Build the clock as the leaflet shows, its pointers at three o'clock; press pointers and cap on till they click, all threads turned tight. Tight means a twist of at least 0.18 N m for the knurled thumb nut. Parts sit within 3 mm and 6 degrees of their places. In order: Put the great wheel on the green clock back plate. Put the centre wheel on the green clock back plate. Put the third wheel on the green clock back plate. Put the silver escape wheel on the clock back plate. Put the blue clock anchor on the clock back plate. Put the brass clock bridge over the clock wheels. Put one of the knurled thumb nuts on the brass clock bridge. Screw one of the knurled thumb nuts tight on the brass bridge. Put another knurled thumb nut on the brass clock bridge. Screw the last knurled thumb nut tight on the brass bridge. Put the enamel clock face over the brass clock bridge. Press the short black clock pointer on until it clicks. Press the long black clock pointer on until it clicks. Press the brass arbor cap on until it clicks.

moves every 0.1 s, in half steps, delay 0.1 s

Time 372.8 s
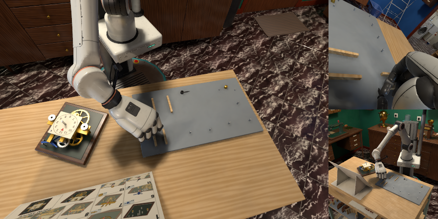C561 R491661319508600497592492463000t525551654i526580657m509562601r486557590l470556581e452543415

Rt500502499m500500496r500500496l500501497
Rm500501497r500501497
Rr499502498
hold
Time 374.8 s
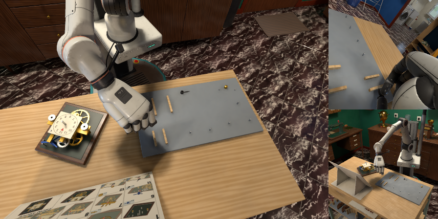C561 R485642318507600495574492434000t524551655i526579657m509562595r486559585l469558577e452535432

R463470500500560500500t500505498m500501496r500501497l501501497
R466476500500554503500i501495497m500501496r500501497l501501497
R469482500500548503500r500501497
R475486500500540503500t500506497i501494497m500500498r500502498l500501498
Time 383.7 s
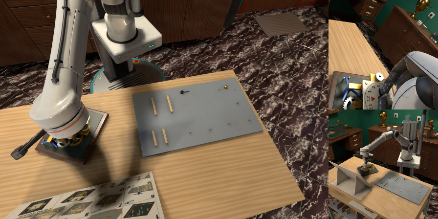C561 R423644314496600505428494569001t524550654i526580657m509564589r485561580l468559572e452561393

Rt500495500i499508500m500499502r500499502l500499502
Rt500497500i499509500m500499508r500500505l500500504
Ri499508501m500499508r500498505l501499505
Rm499500509r501495506l502497508
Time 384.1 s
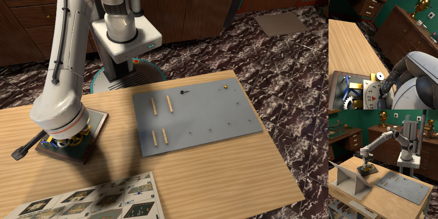C561 R423644314496600505428494569009t524546654i525588656m509563595r485560583l468559575e452561393

Rm499499507r501497506
Ri500499500m500498506r500498505l501498504
Ri500497500m500500503l500500502
Rm500500502r500500503l500500502
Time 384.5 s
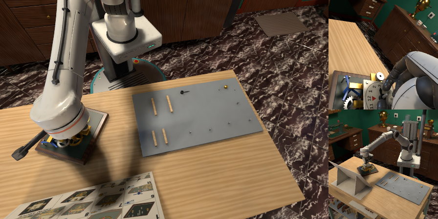C561 R423644314496600505428494569009t524545654i525590657m509561604r486556591l470556583e452561393

Ri500498500r500501502
R500494503r500501502
R500476503
R504454504500496500500
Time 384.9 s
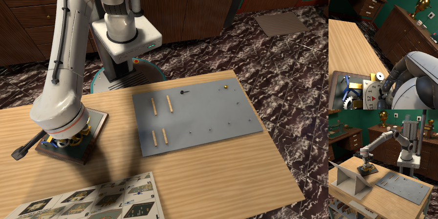C561 R423643315496600505428494569008t524546654i525588657m509561605r486557593l469556584e452560394

R523444511500478500500m500501501
R545446519500460500500
R563458528501446501500
R565472530501440501500
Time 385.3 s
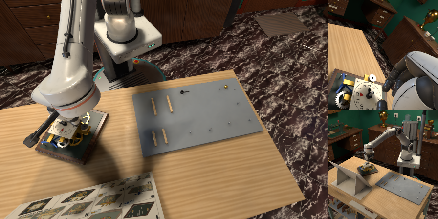C561 R432632318495600504412494547008t524546654i525588657m509562605r486557593l469556584e457550405

R567480532499438501500
R565484530499438501500
R565488530500438500500
R565490530500440500500
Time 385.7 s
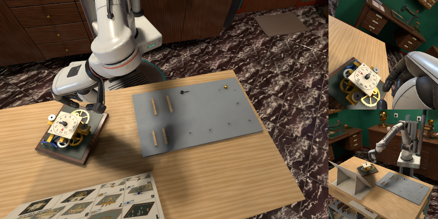C561 R448629325493600501400493495008t524546654i525588657m509562605r486557593l469556584e460539424

R565492530499440499500
R565494530499440499500
R564494532499440499500
R564496529499438499500
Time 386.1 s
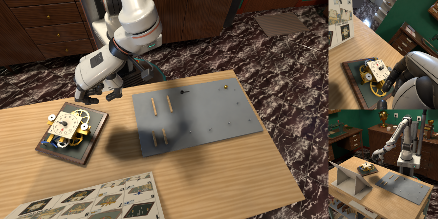C561 R462628331493600497413492451008t524546654i525588657m509562605r486557593l469556584e458533442

R564498529500438497500
R564500529500438497500
R561500529499440499500
R564502529499438499500
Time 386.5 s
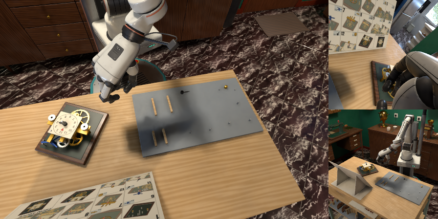C561 R475629337494600495441492420008t524546654i525588657m509562605r486557593l469556584e453531457

R564502529500440497500
R564504529501438496500
R563506528501438496500
R561508526499438496500
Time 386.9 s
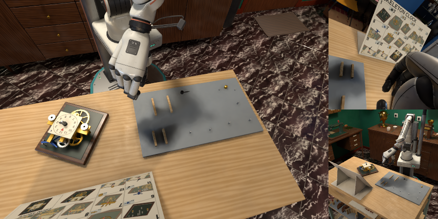C561 R489630343497600494483493402008t524546654i525588657m509562605r486557593l469556584e448531467

R560508525499442496500
R555510523501446496500
R548510519501452496500
R541510515501458496500
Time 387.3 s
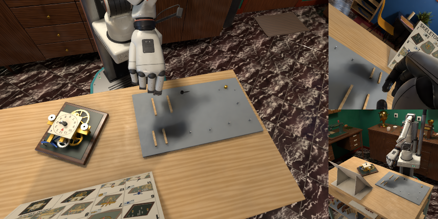C561 R503633349500600492528493404008t524546654i525588657m509562605r486557593l469556584e447532470

R537508514501464496500
R537510514501464496500
R536512515501466496500
R536514515501466496500
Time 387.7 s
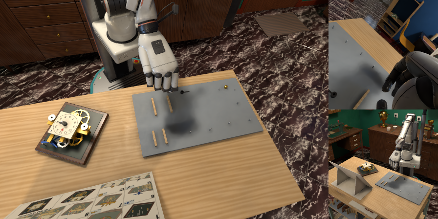C561 R510636352502600493552493415008t524546654i525588657m509562605r486557593l469556584e448532468

R538514515501464496500
R541518515501462496500
R544522515501460496500
R544524515503458494500
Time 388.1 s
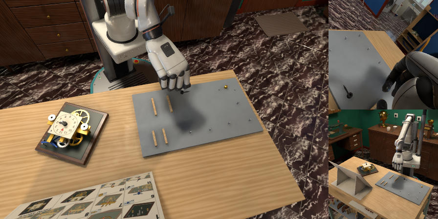C561 R518640356504600494572493430008t524546654i525588657m509562605r486557593l469556584e450531463

R544532515503458494500
R545548516501458496500
R536550512501468496500
R520546505501482496500
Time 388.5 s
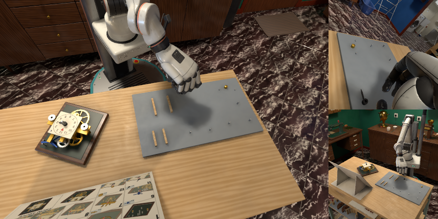C561 R527650360506600496589493455008t524546654i525588657m509562605r486557593l469556584e455531452

R507530501501492496500
hold
hold
hold
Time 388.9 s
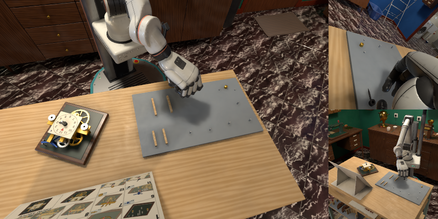C561 R528653360507600497590492457008t524546654i525588657m509562605r486557593l469556584e457532448

hold
hold
R500510506
R500522508500502500500
R500526508
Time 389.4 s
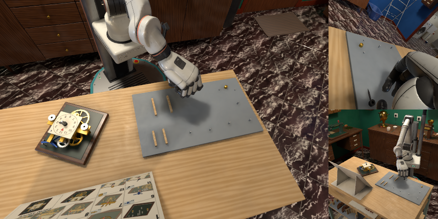C561 R528655360507600497590492457008t524546654i525588657m509562605r486557593l469556584e457532447

R499524507
R499520504
R500514503t500502501i500497500
R501508501t501504501i501495500
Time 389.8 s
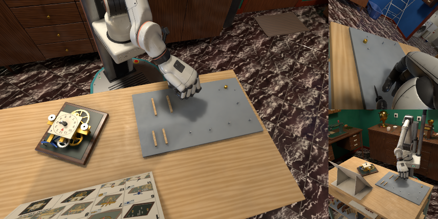C561 R528660361507600497589492456008t524546654i525588657m509562605r486557593l469556584e458532445

R500506500t501504500i501494499
Rt500504500i500494500
Rt500503500i500495500
Rt500503500i501495500
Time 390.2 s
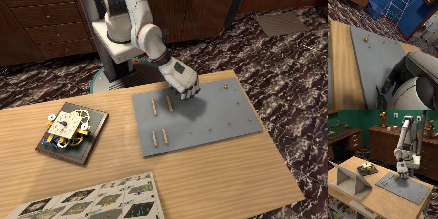C561 R528661361507600497589492456000t524551655i526581657m509562605r486557593l469556584e459533444

Rt500503500i501494500
Rt500500499i500498499
R499500501t500503498i500497497m500500498r500501498l501500498
Rt501505497i501495496m500499495r500500496l501501496
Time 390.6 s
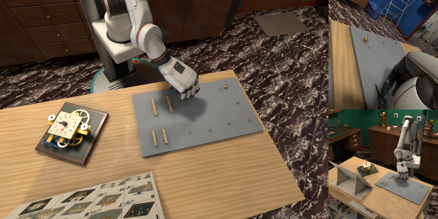C561 R528661361507600497589492456000t524551655i526579658m509562605r486557593l470556584e459533444

Rr500500496
Rt500506497i501494497m500500495r500500496l501501496
Rt500506497m500500495r500500496l501501497
Rm500500496r500501496l500501497
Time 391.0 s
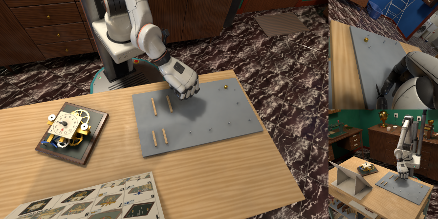C561 R528661361507600497589492456000t525551655i526579657m509562599r486557588l470557579e459533444

Rm500500496r500501496l500500497
Rm500500496r500501496l500501497
R499490501m500500496r499501496l500501497
R497476500m500501496l500501497
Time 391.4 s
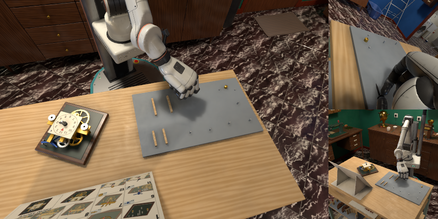C561 R528660362507600497590492456000t525551655i526579657m509562593r486558582l470558575e458533445

R494454497500502500500r499502498
R486438495500508500500m500502498
R460426486500522500500
R432422473501538501500r500502499
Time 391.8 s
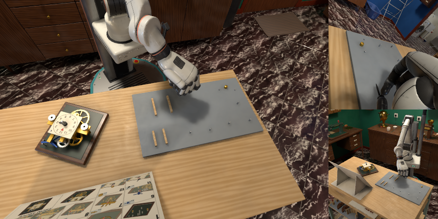C561 R526650360508600496587492452000t525551655i526579657m509563590r485560580l469559573e454531454

R409432462501550501500
R398448456501556501500
R395460456500558503500
R398470456500556503500
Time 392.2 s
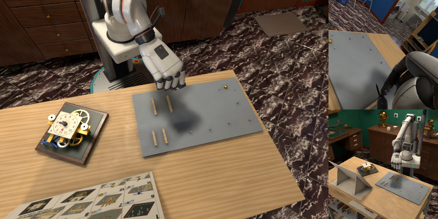C561 R507637352507600494563491423000t525551655i526579657m509564589r486561580l469559573e450531467

R402478457501554504500
R403482459500552506500
R405484460500552506500
R403486459499552504500
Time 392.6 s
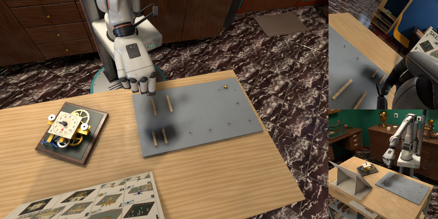C561 R486632343504600493529492405000t525551655i526579657m509564589r486561580l469559573e450532471

R405490457499554504500
R400492456500556506500
R392492453500560506500
R386496450500562506500
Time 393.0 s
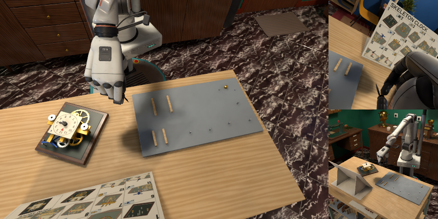C561 R466630333502600493489493401000t525551655i526579657m509564589r486561580l469559573e451531466

R382498449500566506500
R386502450500564506500
R389506450500562506500
R399510457500556506500
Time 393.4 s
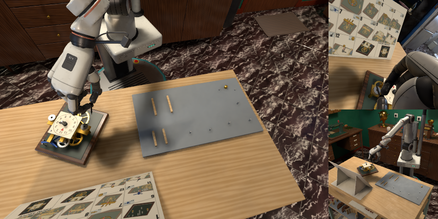C561 R438630321498600495440495420000t525551655i526579657m509564589r486561580l469559573e452531451

R413514463500550506500
R437520472500536506500
R460526484500522506500
R480522495499512504500
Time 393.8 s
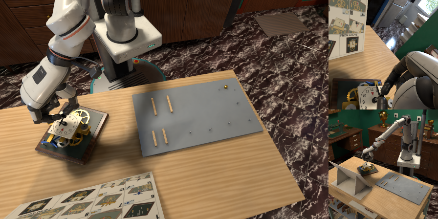C561 R424633315496600496421494439000t525551655i526579657m509564589r486561580l469559573e451534437

R493512499
hold
hold
hold
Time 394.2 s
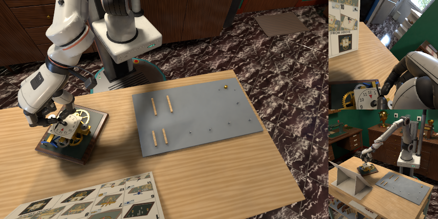C561 R423635314494600496419493441000t525551655i526579657m509564589r486561580l469559573e451534436

hold
hold
R501502501
R503506503500502500500
R503506503
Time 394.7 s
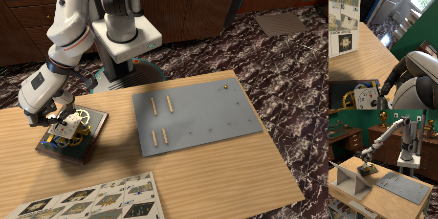C561 R423636314494600496419493441000t525551655i526579657m509564589r486561580l469559573e451534436

R500506503
R499504501
R499504501
R500506500
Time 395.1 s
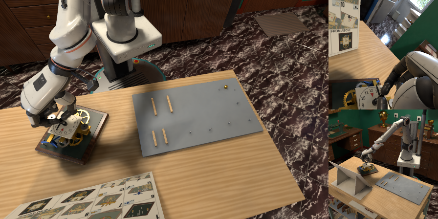C561 R423637314494600496419493442000t525551655i526579657m509564589r486561580l469559573e451535435

R501510501
R501510501
R501510501
R501508501
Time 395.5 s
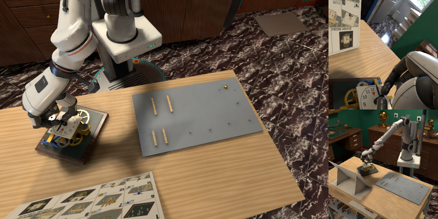C561 R423639314494600496419493442000t524551655i526579657m509564589r486561580l469559573e451535434

R499506501
R499504501
hold
R501500501
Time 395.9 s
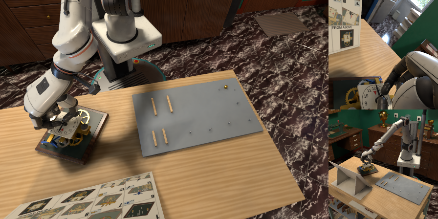C561 R423641314494600496419493442000t524551655i526579657m509564589r486561580l469559573e451535434

hold
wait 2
Rt502509496i502491495m500500501
Rt502512495i502489494
Ri502488494
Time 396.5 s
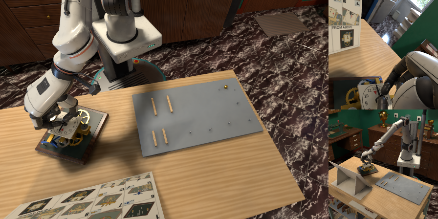C561 R423641314494600496419493442000t525551655i526579657m509564590r486561580l469559573e451535434

Rm500500499
hold
hold
R500504500
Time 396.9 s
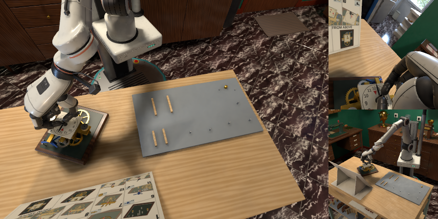C561 R423641314494600496419493442000t525551655i526580657m509564589r486561580l469559573e451535434

R500510500
R501514501
R501518501
R501520501
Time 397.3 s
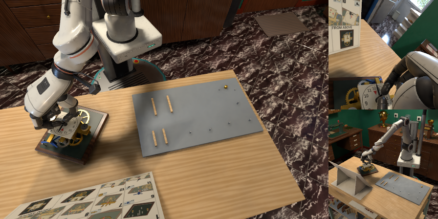C561 R423641314494600495419492442000t525551655i526580657m509564589r486561580l469559573e451535433

R500522500
hold
R501522501
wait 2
R500504500
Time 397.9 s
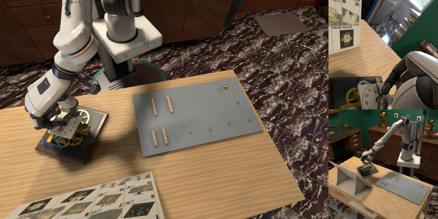C561 R423641314494600495419492442000t525551654i526580657m509564589r486561580l469559573e451535433

R501506501t501509497i502491496
R501508501t500503498i500497498
Rt500499500i500500499
Rt500498500i500501500
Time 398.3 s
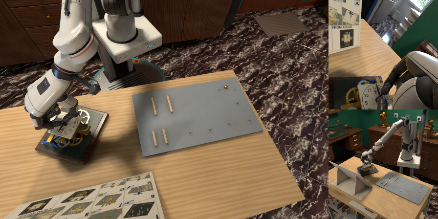C561 R423641314494600495419493442000t525551654i526580656m509564589r486561580l469559573e451535433

Rt500497500i500502500
Rt500497500i499503500
Rt500495500i499507500m500499503r500499502l500499502
Rt500497500i499508501m500499508r500500505l500498505
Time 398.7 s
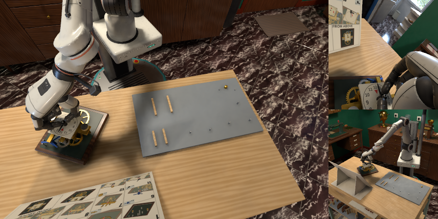C561 R423642314494600496419493442004t525548654i526582656m509564589r486561580l469559573e451535433

R500500500t500499500i499507501m500498510r500499506
Ri500502500m499499510r500499506l501498507
Ri500499500m499500507r500500505l501499506
Ri500498500m500500503r500497505l501499505
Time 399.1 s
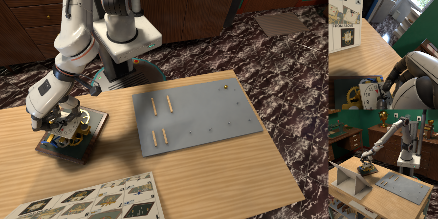C561 R423642314494600496419493442009t524546654i525590657m509561601r486560588l469556580e451535433

Rm500500503r500497505
Rl501500502
Rr500500502
R500494503m500501501
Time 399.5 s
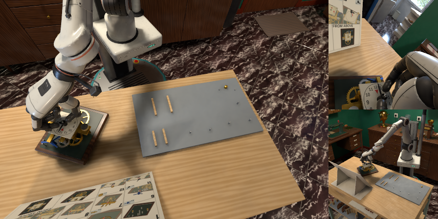C561 R423642314494600496419493442008t524546654i525588657m509561605r486557593l470555584e451535433

R500474503
R506454503t500499501
R537446514499492499500
R571452527500484500500
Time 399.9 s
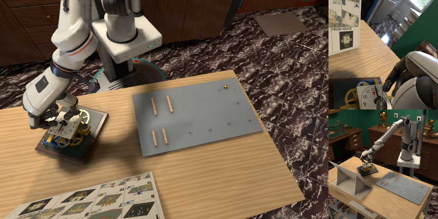C561 R424636314494600495419492442008t524546655i525588657m509562605r486557594l470556585e452534438

R594462536500480500500
R601478537501478499500
R605486538501476499500
R605490538501478499500
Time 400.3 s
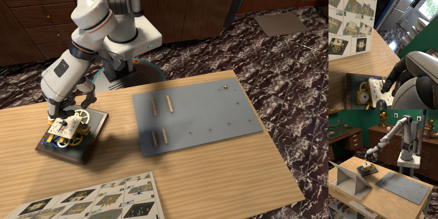C561 R447629323494600494431492428009t524545655i525588657m509562605r486557594l470556585e453532450

R607494540501478499500
R607496540503476497500
R605496538503476497500
R607498537503476497500
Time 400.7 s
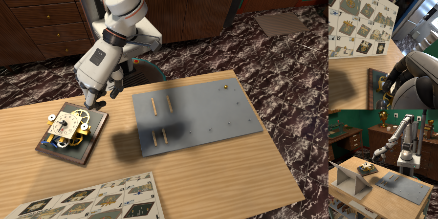C561 R467628330495600493442491419009t524545655i525588657m509562605r486557594l470556585e453531457

R608500538503476497500
R605504538501478496500
R607504540501476496500
R608504538503476497500
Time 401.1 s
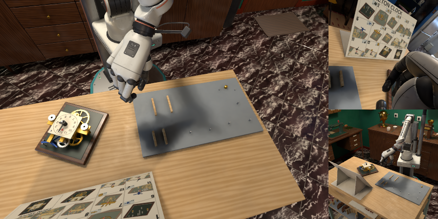C561 R490628339496600492456491410009t524545655i525588657m509562605r486557594l470556585e452531459

R605506538501476499500
R604508537501476499500
R605510538501476496500
R605512538501476496500
